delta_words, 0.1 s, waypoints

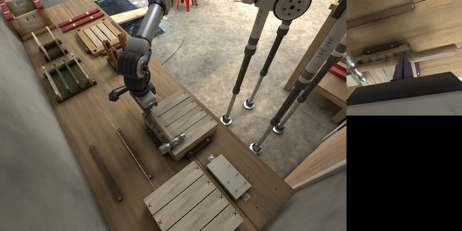R -137 582 404, 0 100 2, -59 -2 81, 2. Base. Camera 686, -6 84 54, 100 7 0

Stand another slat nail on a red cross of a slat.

R down 4 away 1 tipaway 0 open 11 B500500500
